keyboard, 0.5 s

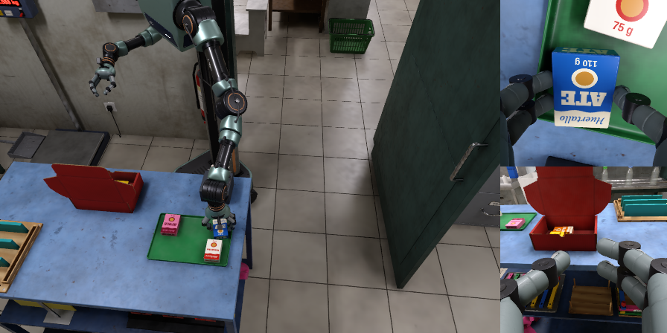R -680 1013 1296, 0 21 -98, -100 0 0, 24, tips 0 -21 146, 12 20 147, -12 20 147. L -138 1215 721, 0 100 0, -99 0 -13, 51, tips 0 34 145, 12 -34 147, -12 -34 147. Base. Camera 1248, -1 77 64, 100 2 0

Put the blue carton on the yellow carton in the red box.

R> x1 L> r15 s1 x15 index 0 2 0 middle 0 1 0
